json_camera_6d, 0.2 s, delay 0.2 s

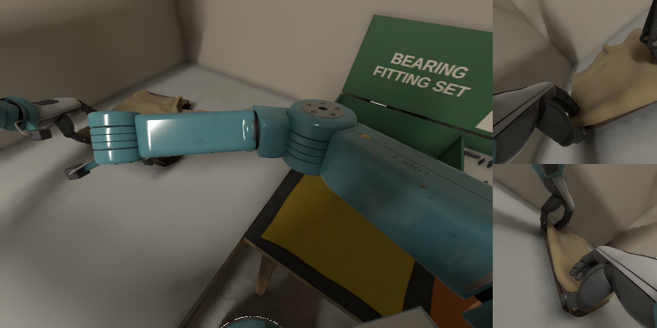R -243 -29 486, -8 47 88, -37 -84 41, 37, tips 15 20 124, 21 72 126, 4 72 125. L -417 -87 533, 3 45 89, -12 89 -44, 37, tips 15 -20 124, 21 -73 125, 4 -71 125. Base. Head -12 50. Camera 1245, 0 -64 -77
{"right": {"position": [-0.243, -0.029, 0.486], "rotation": [-0.927, 0.288, -0.240, -0.365, -0.837, 0.407], "gripper": 0.037, "thumb": [0.015, 0.020, 0.124], "index": [0.021, 0.072, 0.126], "middle": [0.004, 0.072, 0.125]}, "left": {"position": [-0.417, -0.087, 0.533], "rotation": [0.992, 0.095, -0.078, -0.120, 0.887, -0.445], "gripper": 0.037, "thumb": [0.015, -0.020, 0.124], "index": [0.021, -0.073, 0.125], "middle": [0.004, -0.071, 0.125]}, "base": [0.000, 0.000, 0.000], "head": [-0.208, 0.873]}

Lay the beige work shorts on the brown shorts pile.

{"right": {"position": [-0.244, -0.029, 0.484], "rotation": [-0.927, 0.286, -0.243, -0.366, -0.833, 0.415], "gripper": 0.042, "thumb": [0.015, 0.023, 0.124], "index": [0.021, 0.078, 0.125], "middle": [0.004, 0.080, 0.125]}, "left": {"position": [-0.417, -0.086, 0.531], "rotation": [0.992, 0.096, -0.079, -0.121, 0.882, -0.455], "gripper": 0.041, "thumb": [0.015, -0.019, 0.124], "index": [0.022, -0.075, 0.126], "middle": [0.005, -0.075, 0.125]}, "base": [0.000, 0.000, 0.000], "head": [-0.208, 0.871]}
